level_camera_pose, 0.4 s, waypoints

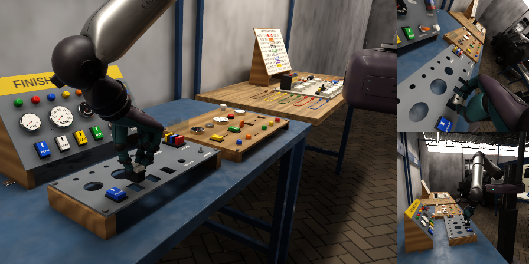R -115 267 558, 0 100 0, 58 0 82, 15, tips 15 32 123, 24 62 125, 7 62 125, -10 42 56, -22 42 51. Base. Camera 335, 1 33 94, 100 -4 0
R471567390500600500558500582015t500500500i500500500m500500500r500500500l500500500 B500500500

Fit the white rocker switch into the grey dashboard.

R471569389500600500557500582001t503527488i497487495m499486494r500499501 B499500500
